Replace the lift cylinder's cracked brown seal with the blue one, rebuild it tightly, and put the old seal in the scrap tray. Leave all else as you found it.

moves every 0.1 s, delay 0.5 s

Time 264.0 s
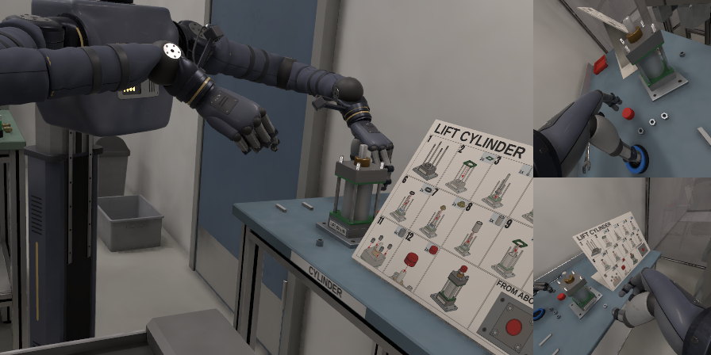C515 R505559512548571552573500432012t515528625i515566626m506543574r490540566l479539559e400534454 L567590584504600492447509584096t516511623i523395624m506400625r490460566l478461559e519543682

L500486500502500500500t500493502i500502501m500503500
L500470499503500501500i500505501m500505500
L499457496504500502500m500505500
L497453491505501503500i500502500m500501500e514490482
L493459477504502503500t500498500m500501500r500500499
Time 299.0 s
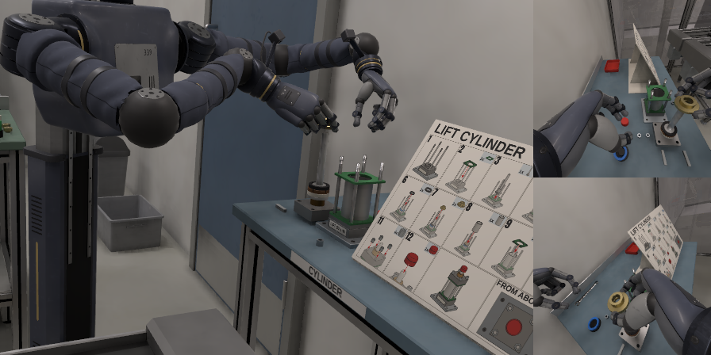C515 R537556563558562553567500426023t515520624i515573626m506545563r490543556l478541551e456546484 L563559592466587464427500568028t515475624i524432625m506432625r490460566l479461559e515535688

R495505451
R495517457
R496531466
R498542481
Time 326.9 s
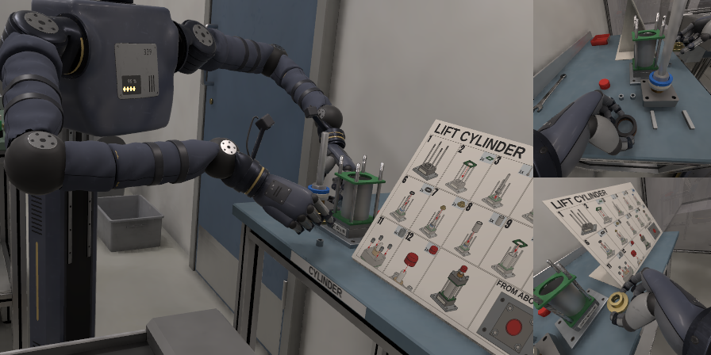C515 R534594519558561553567500426024t515520625i516572625m506545563r490543556l478541551e421564468 L547605595466587464427500568026t515483624i515427625m506457572r490459563l479460557e509536694

L500489500m500500497r500499498l500499498
L500476500
L499462500
L499451500m500499499r500499499
L499445500
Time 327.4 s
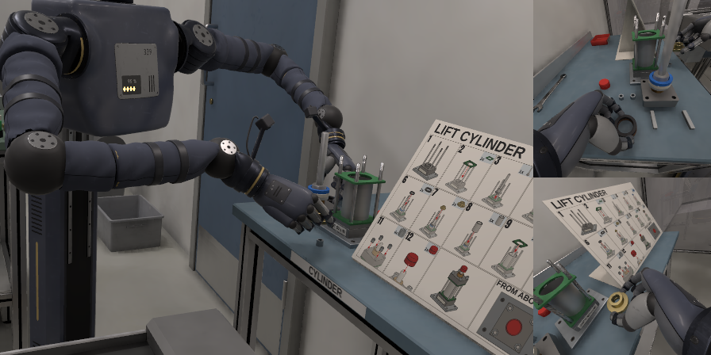C515 R534594519558561553567500426024t515520625i516572625m506545563r490543556l478541551e421564468 L547605595466587464427500568026t515482624i515427626m506457567r490459559l479460554e508536694

L500445500
L500446500
L498447497
L494454485
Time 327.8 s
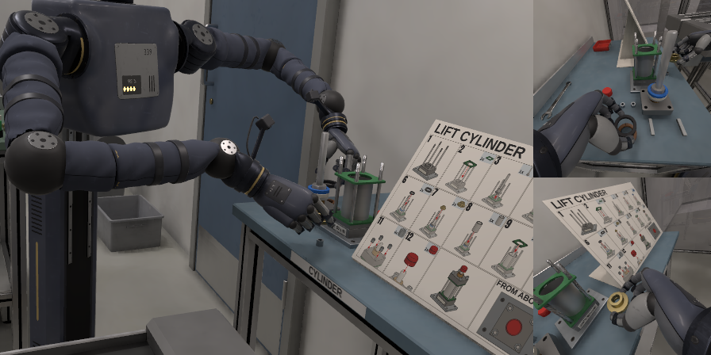C515 R534594519558561553567500426024t515520625i516572625m506545563r490543556l478541551e421564468 L547590595466587464427500568026t515482624i515427626m506456565r490458558l478459553e506531696

L490464470
L486479458e531518471
L484491452e532518465
L485496457
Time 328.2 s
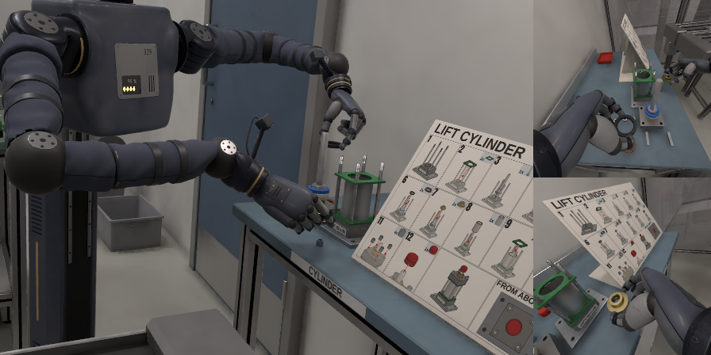C515 R534594519558561553567500426024t515520625i516572625m506545563r490543556l478541551e421564468 L547566594466587464427500568026t515482624i515427626m506456565r490458558l478459553e504527698

L487499467
L492501481
L496504493
L499504499
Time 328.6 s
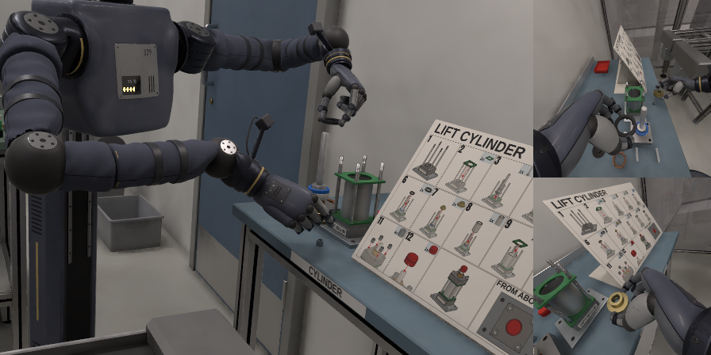C515 R534594519558561553567500426024t515520625i516572625m506545563r490543556l478541551e422565468 L542556578466587464427500568026t515482624i515427626m506456565r490458558l478459553e516534687

hold
hold
hold
hold
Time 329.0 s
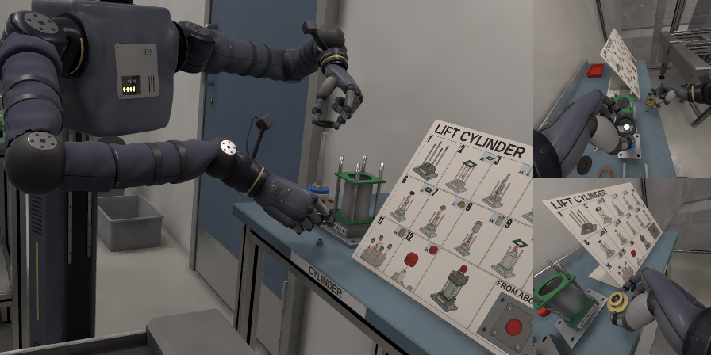C515 R534594518558561553567500426024t515520625i516572625m506545563r490543556l478541551e422564468 L539556568466587464427500568026t515482624i515427626m506456565r490458558l478459553e522538679

L500504499
L501509498
L501514498
L500519499
L499528501
L500534501
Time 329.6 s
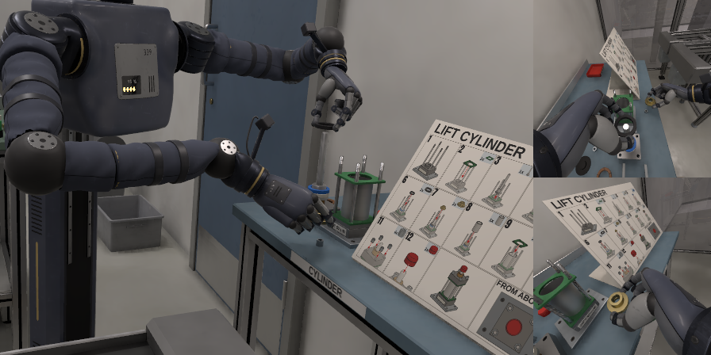C515 R534594519558561553567500426024t515520625i516572625m506545563r490543556l478541551e422565468 L539557568466587464427500568026t515482624i515427626m506456565r490458558l478459553e522538679

L500537500
L500536500
L499531500
L499524500
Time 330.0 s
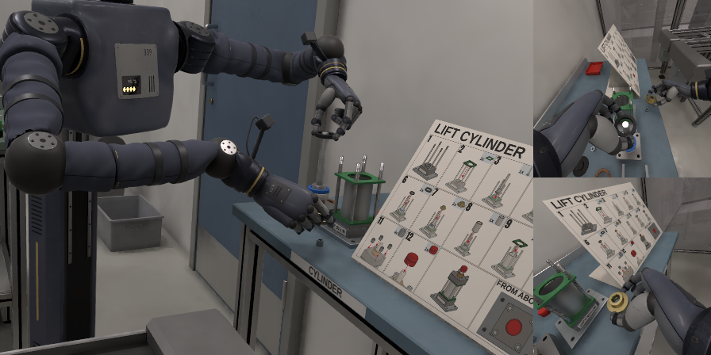C515 R534594519558561553567500426024t515520625i516572625m506545563r490543556l478541551e422564468 L539564567466587464427500568026t515482624i515427626m506456565r490458558l478459553e521541680

L500515500
L500508501
hold
hold
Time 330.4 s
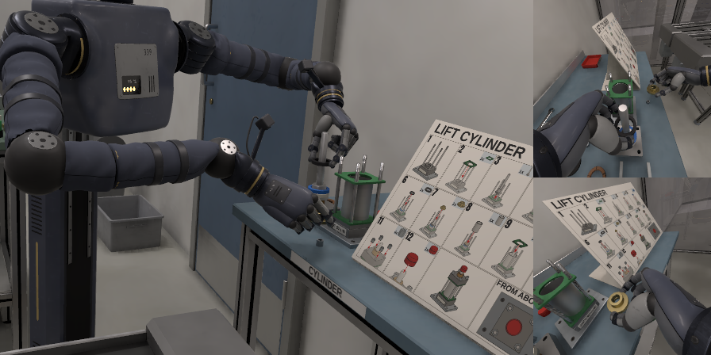C515 R534594519558561553567500426024t515520625i516572625m506545563r490543556l478541551e422564468 L539580567466587464427500568026t515482624i515427626m506456565r490458558l478459553e520544681

L500500500
hold
hold
hold
